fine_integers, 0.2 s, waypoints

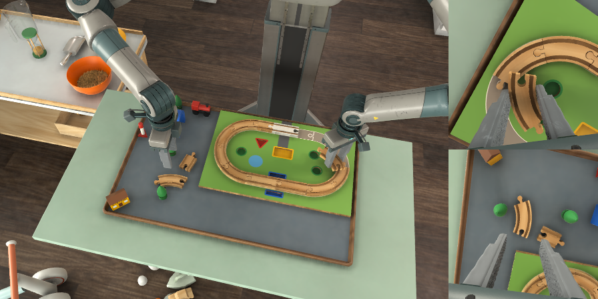R 569 -297 168, 0 0 -100, -100 -6 0, 52. L 412 201 66, 0 0 -100, 63 -77 0, 40. Base. Camera 1173 9 1203, -53 -12 -84, -22 98 -1
56944,-29719,16761,-22818,21555,-5,5173,41186,20059,6570,29558,10589,72,4013,0,0,0

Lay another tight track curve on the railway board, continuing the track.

56944,-29701,16796,-22819,21558,-17,5173,37953,22919,5335,30975,5353,63,3028,2,0,1
